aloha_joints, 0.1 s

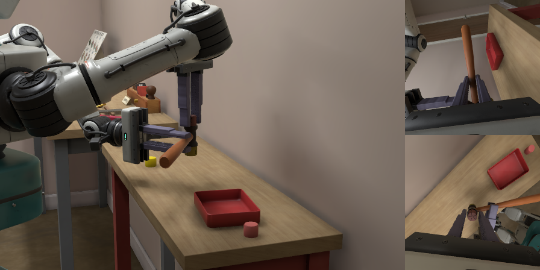R joints 116 34 -101 84 -69 96 -48, 501 -186 162, 0 0 -100, -99 -13 0, 37. L joints 104 5 -135 96 -80 -44 92, 440 -218 123, 12 -99 0, 0 0 -100, 21. Torso joints 323. Base. Camera -563 -1092 442, 76 62 -22, 63 -77 0
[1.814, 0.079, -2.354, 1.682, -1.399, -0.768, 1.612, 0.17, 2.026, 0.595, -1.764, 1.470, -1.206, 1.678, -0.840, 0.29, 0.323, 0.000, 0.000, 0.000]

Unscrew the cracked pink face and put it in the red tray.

[1.814, 0.080, -2.354, 1.682, -1.399, -0.769, 1.611, 0.00, 2.048, 0.591, -1.796, 1.469, -1.187, 1.661, -0.393, 0.29, 0.323, 0.000, 0.000, 0.000]
